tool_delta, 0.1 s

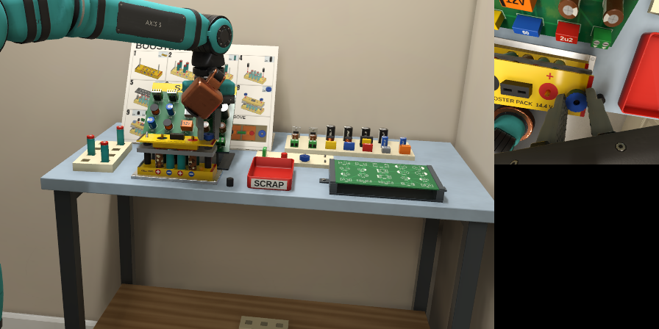R -78 355 1275, 0 100 0, 96 0 29, 24. Camera 1312, 1 32 95, 100 -3 0

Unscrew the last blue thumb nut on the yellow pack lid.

R501500500500500430476
